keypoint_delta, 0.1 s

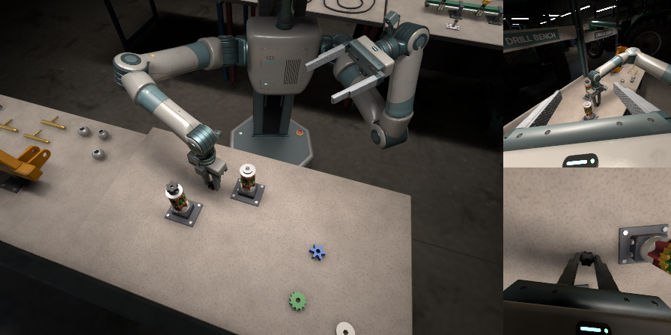R -144 850 498, 0 100 1, 85 0 -53, 36. L 191 452 584, -90 26 -36, -37 -1 93, 128. Base. Camera 872, 0 83 56, 100 0 0

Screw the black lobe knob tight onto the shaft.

R500489500506500496493500504 L500500500500500500500500500 B500500500
